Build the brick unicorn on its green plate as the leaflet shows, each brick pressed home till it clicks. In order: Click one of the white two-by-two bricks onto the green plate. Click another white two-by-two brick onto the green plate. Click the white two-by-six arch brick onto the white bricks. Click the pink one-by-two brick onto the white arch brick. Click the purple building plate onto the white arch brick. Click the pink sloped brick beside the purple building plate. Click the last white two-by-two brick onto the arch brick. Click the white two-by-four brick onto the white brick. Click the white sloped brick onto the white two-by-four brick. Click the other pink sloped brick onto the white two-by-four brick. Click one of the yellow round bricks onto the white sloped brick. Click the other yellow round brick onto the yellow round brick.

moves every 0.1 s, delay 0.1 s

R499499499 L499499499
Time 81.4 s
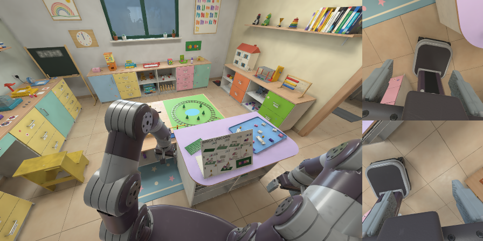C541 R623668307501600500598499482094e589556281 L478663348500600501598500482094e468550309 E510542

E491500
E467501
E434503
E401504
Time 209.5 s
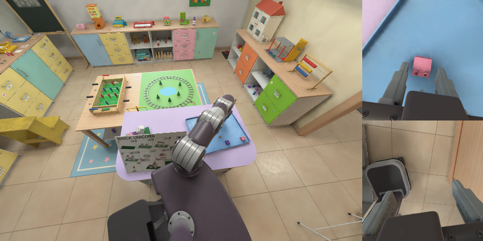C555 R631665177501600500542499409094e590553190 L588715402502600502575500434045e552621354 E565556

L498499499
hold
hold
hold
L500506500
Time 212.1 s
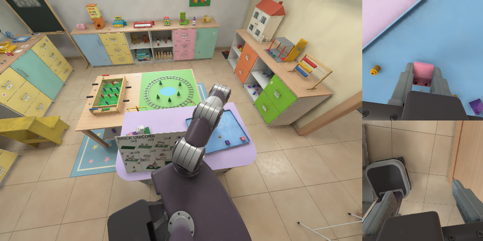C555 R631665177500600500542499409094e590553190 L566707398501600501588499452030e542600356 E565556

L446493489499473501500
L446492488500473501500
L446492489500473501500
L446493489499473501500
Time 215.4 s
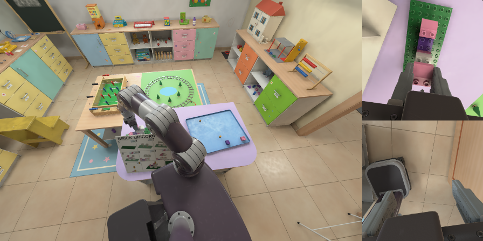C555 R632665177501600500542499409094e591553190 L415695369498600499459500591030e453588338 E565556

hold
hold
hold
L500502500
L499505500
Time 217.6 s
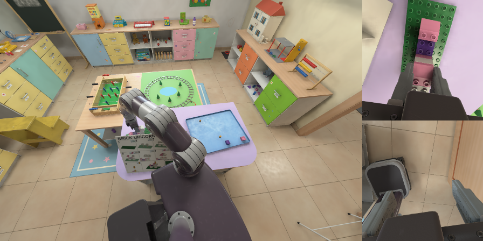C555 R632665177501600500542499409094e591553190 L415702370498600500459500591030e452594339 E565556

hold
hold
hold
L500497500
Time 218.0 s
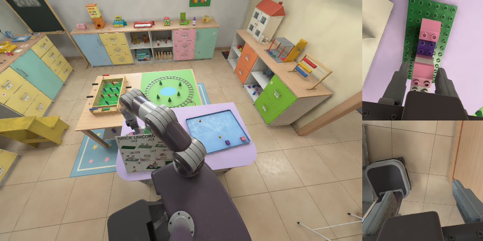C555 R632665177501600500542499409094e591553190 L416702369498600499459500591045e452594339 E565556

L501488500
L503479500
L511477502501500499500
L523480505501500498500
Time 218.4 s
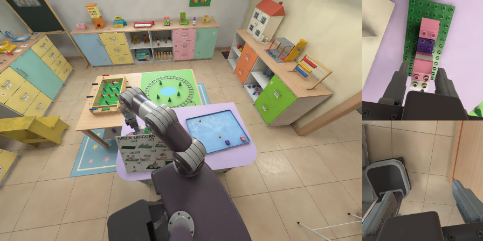C555 R632665177501600500542499409094e591553190 L416698370498600499459500591045e453590339 E565556

L536489509
L545498512
L550502513
L552503513
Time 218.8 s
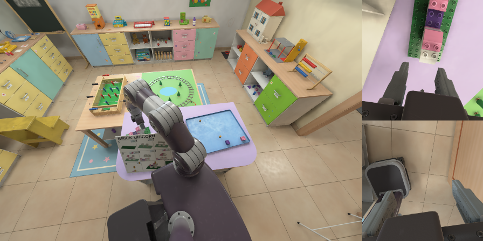C555 R632665177501600500542499409094e591553190 L430693373499600500459500591045e460583341 E565556

L553505512
L552506512
L552507513
L552507513
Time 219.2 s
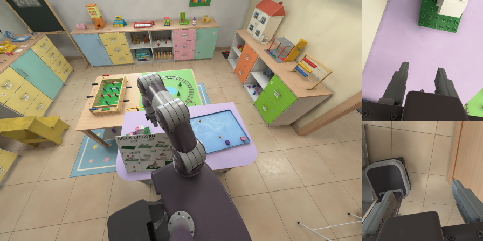C555 R632665177501600500542499409094e591553190 L452695379499600500459500591045e472580347 E565556

L552507513
L552507513
L552508513
L552508513
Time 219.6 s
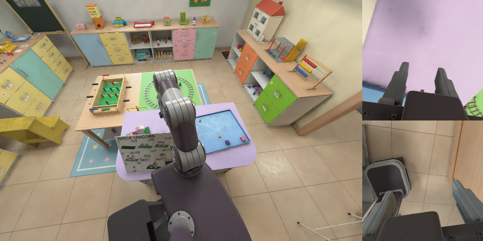C555 R632665177501600500542499409094e591553190 L475699385499600500459500591045e486581353 E565556

L552508513
L551507513
L551507513500500500500
L552508513
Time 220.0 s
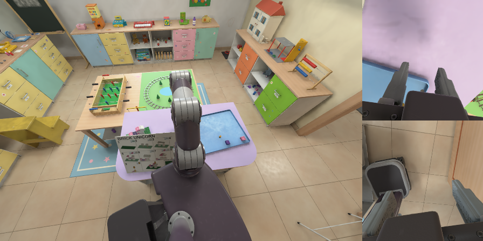C555 R632665177501600500542499409094e591553190 L497702391499600500459500591045e500584358 E565556

L552508513
L552507514
L552507514
L551508513
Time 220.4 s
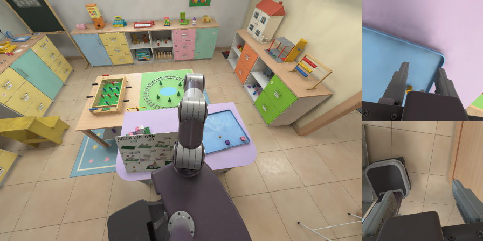C555 R632665177501600500542499409094e590553190 L520706396499600499459500591045e516590360 E565556

L546510511
L538512510
L523515507
L510516503
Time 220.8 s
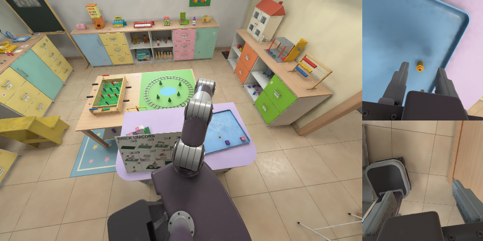C555 R631665177501600500542499409094e590553190 L539710401499600499459500591045e527598361 E565556

L502510500
hold
hold
hold
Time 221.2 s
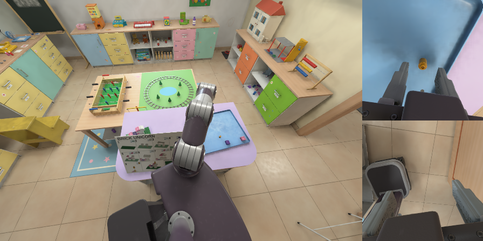C555 R631665177501600500542499409094e590553190 L542715402500600499459500591045e529603362 E565556

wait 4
L499499499
hold
hold
L498507499
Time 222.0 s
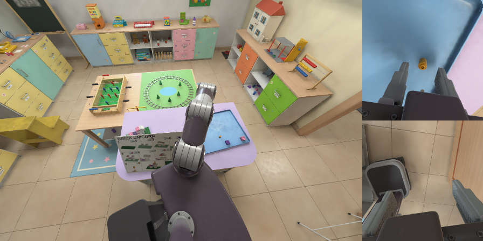C555 R631665177501600500542499409094e590553190 L542715402500600500459500591045e529603362 E565556

L498514499
L498515498
L498512498
L498506499
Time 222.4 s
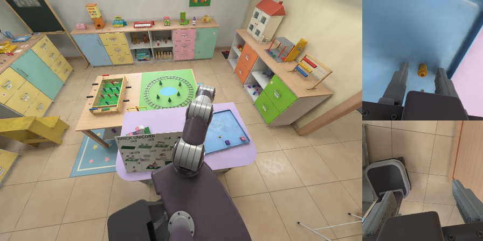C555 R631665177501600500542499409094e590553190 L542720401500600499459500591045e529607362 E565556

L499501499
hold
hold
L500499500500500500460
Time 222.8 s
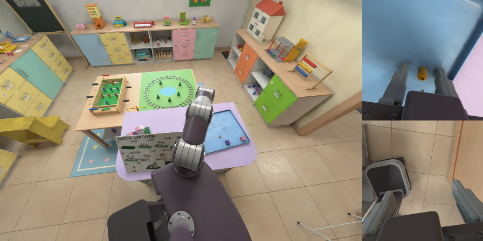C555 R631665177501600500542499409094e590553190 L541721402500600500459500591045e529609362 E565556

L499499500500500500460
L499499499500500500475
hold
L500497499
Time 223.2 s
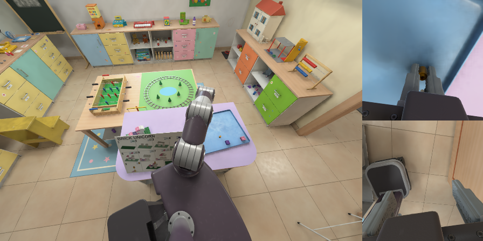C555 R631665177501600500542499409094e590553190 L541721401500600500459500591014e529609362 E565556

L500488500
L497477499
L488472496
L476473493
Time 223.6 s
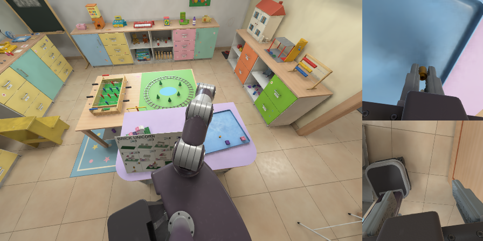C555 R631665177500600500542499409094e590553190 L540715401500600500459500591014e528604362 E565556

L462478490
L451484486
L446488485500500500500
L446490485
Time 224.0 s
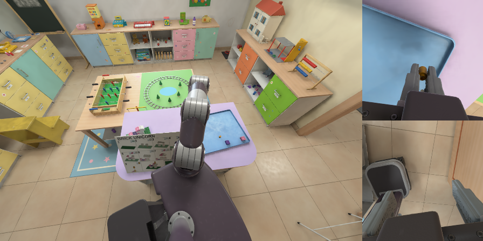C555 R631665177501600500542499409094e590553190 L523707397500600500459500591014e519592361 E565556

L445490485
L445490484
L446489485
L446490485
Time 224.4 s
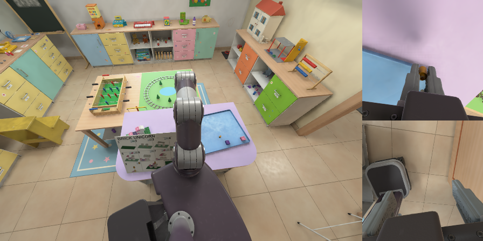C555 R632665177501600500542499409094e591553190 L500703391501600501459500591014e504585358 E565556

L445490485
L445490485
L445490485
L445490485
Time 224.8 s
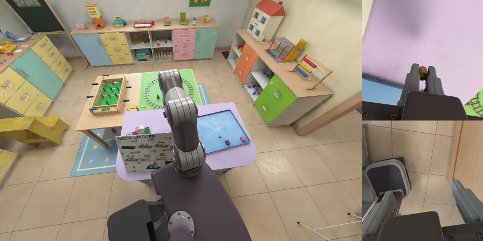C555 R632665177501600500542499409094e591553190 L477698385500600501459500591014e488581354 E565556

L446490485
L446490485
L445490485499500500500
L445490485
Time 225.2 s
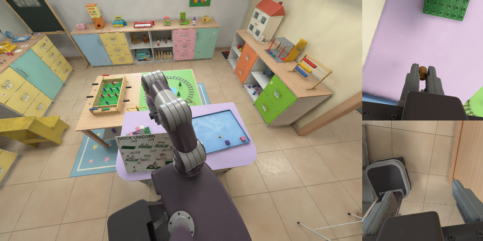C555 R632665177501600500542499409094e591553190 L454694379500600500459500591014e474579348 E565556

L446490485
L446491485
L452494487
L461500489
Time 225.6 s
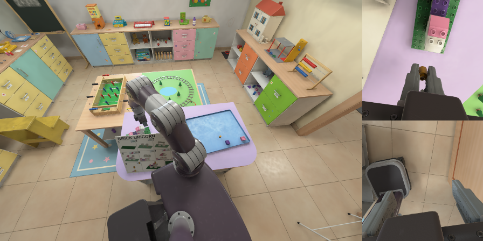C555 R632665177501600500542499409094e591553190 L431690373501600500459501591014e462580341 E565556

L475507493
L489512497
L497509499
L500503499
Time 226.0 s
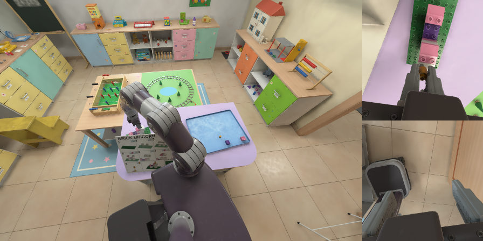C555 R632665177501600500542499409094e591553190 L422694370500600499459501591014e456585339 E565556

hold
hold
hold
hold
L501499500
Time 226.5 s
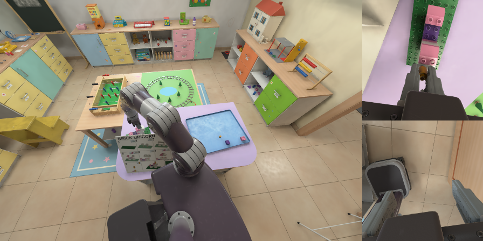C555 R632665177501600500542499409094e591553190 L421694370500600499459500591014e455586339 E565556

hold
hold
L501500500
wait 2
L501499499501500501500
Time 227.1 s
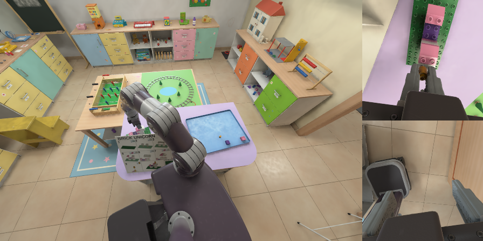C555 R632665177501600500542499409094e591553190 L422694370500600499459501591014e455586339 E565556

L502500499
L502501499
L501502499
L500503500
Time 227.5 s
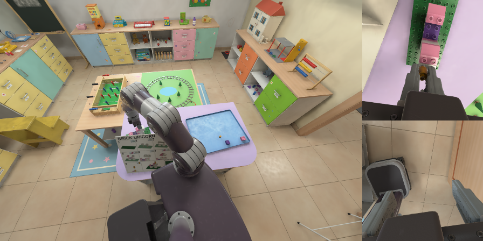C555 R632665177501600500542499409094e591553190 L422695370499600500459499591014e456586339 E565556

L500505500
L501507500
L501507499
L501505499
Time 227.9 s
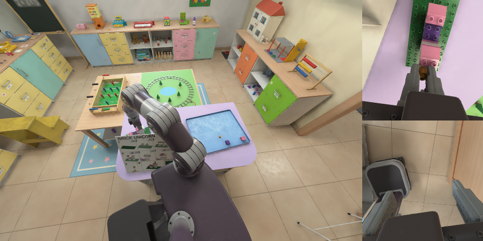C555 R632665177501600500542499409094e591553190 L422697371499600500459499591014e455587340 E565556

hold
L501503499
L501500500
hold
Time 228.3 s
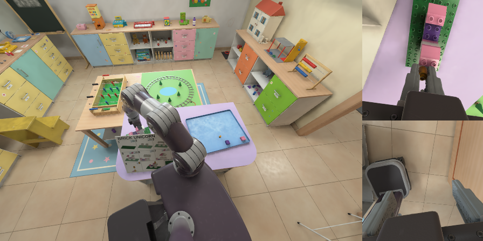C555 R632665177501600500542499409094e591553190 L422697371499600501459499591014e455587340 E565556

hold
hold
L500500499500500500531
hold
hold
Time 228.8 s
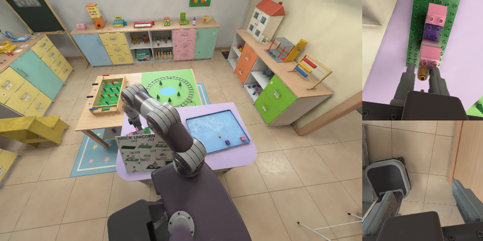C555 R632665177501600500542499409094e591553190 L422697370499600500459500591041e455587339 E565556

hold
L501493500
L501482500
L507476500
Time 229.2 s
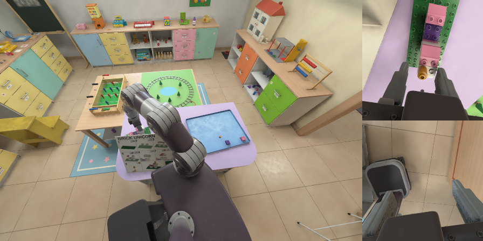C555 R632665177501600500542499409094e591553190 L422695370499600500459499591045e455587339 E565556

L519478500
L532486501499500499500
L544496501
L552503502
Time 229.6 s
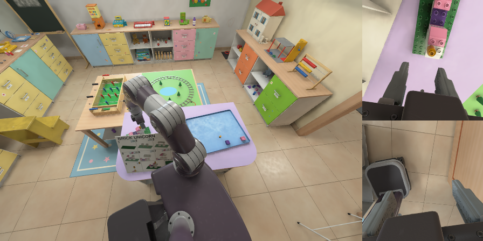C555 R632665177501600500542499409094e591553190 L432688371499600500459500591045e461578339 E565556

L555506502
L555507501
L555507501
L555508501
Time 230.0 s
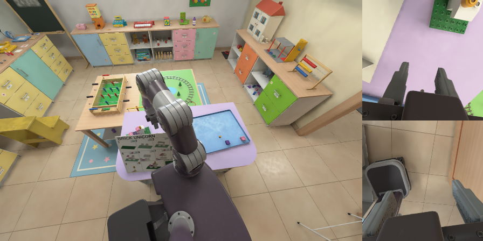C555 R632665177501600500542499409094e591553190 L455691372499600500459500591045e472574342 E565556

L554508502
L554508502
L554508501
L555508502
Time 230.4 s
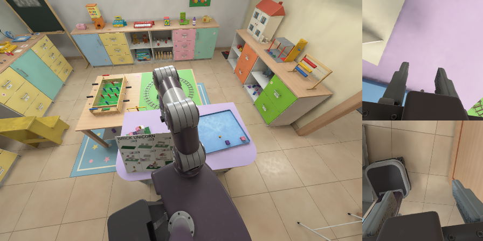C555 R632665177501600500542499409094e591553190 L479694373499600500459500591045e486573347 E565556

L555508502
L554508501
L554509500
L555509498500500500500
